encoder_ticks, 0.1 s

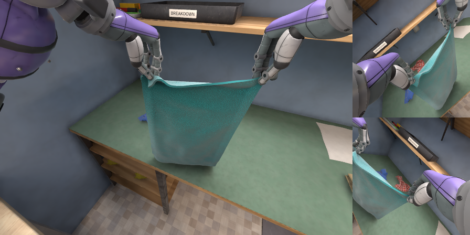R joints 108 46 -52 127 71 -101 59, 430 -113 463, 15 4 -99, 96 22 16, 0, tips 15 41 124, 21 56 126, 4 55 125, -13 50 122. L joints 96 50 -41 127 75 -94 41, 431 128 447, 14 -7 -99, -89 44 -16, 0, tips 16 -45 121, 21 -58 126, 5 -58 125, -12 -51 121. Torso joints 494. Base. Head 10 42. Camera 133 15 594, 73 13 -67, 17 -98 0
3277,2571,1460,3498,2860,901,2722,0,15,41,124,21,56,126,4,55,125,-13,50,122,3144,2622,1577,3493,2903,983,2517,0,16,-45,121,21,-58,126,5,-58,125,-12,-51,121,494,0,0,2048,2162,2525

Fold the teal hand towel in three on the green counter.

3285,2587,1462,3524,2886,896,2740,0,17,57,118,20,45,122,4,50,123,-13,50,122,3151,2621,1577,3521,2913,963,2551,0,20,-75,103,20,-31,113,5,-45,119,-12,-51,121,495,0,0,2048,2163,2525
